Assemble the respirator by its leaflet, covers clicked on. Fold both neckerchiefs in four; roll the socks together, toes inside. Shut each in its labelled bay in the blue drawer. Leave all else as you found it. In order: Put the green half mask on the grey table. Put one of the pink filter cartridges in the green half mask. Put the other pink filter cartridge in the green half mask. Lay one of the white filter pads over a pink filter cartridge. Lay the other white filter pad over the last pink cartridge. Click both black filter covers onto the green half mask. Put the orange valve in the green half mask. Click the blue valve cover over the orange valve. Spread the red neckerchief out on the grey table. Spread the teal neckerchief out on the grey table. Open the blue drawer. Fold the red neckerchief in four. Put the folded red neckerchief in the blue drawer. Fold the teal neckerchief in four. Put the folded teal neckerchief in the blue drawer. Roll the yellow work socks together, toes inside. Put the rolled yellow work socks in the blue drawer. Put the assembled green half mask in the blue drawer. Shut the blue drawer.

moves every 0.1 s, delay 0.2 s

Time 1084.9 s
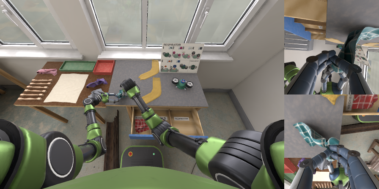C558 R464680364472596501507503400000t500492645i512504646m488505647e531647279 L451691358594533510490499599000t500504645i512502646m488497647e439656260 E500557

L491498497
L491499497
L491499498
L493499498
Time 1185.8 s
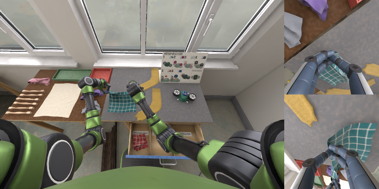C557 R476682380479595525499525403000t500496646i512502647m488501647e535651278 L424684382509599513566484574000t500502643i512499646m488502645e434651282 E500557

R502499517 L502499516502502501500
R502499516501500500500 L502499517503502501500
R502499516501500500500 L502499517
R502498517502500500500 L502499516502501500500
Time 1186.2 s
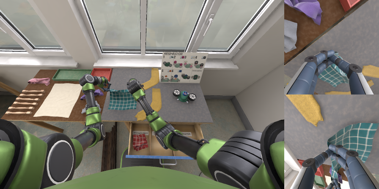C557 R476682386479594526499526404000t500496646i512502647m488501647e533649282 L424684388509599515568483572000t500502643i512499646m488502645e433650286 E500557

R502499517 L502498516502502500500
R502499516502500500500 L502498517503502501500
R501499517 L502498517503502501500
R502499516 L502499516
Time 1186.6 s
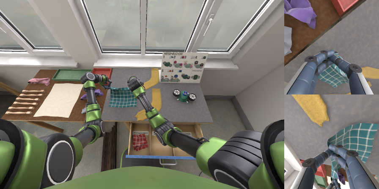C557 R476682392479594528499528404000t500496646i512502647m488501647e532647286 L424684394509598517569482570000t500502643i512499646m488502645e432648291 E500557

R502499517501500500500 L501499516502502500500
R502499517502500500500 L501499517502502500500
R501499516 L502499517503502501500
R501498516 L502498516
